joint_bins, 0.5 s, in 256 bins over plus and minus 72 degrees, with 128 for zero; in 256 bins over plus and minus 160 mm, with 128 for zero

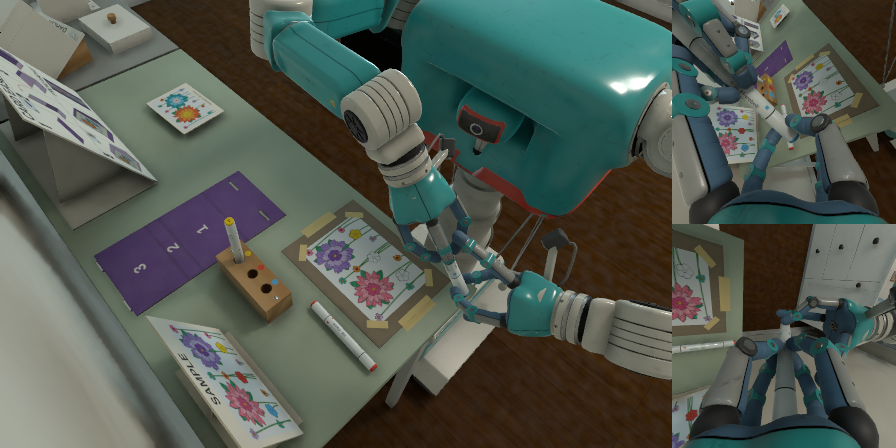R joints 104 25 -68 81 113 -65 22, 426 132 247, -10 57 -82, 60 69 41, 10, tips 0 -11 122, 12 0 122, 0 13 123, -11 0 123. L joints 39 73 -26 121 -59 49 -131, 420 175 197, 14 -88 -45, -99 -17 2, 9, tips 0 11 123, 98 0 106, 0 -12 124, -70 0 125. Torso joints 329. Base. Camera 766 254 740, -43 -41 -80, -72 70 3

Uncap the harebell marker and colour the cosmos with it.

130 133 132 129 131 123 127 0 128 126 130 130 129 131 128 130 131 126 129 131 128 128 128 128 128 128 128 0 128 128 128 128 128 128 128 128 128 128 128 128 128 128 128 128
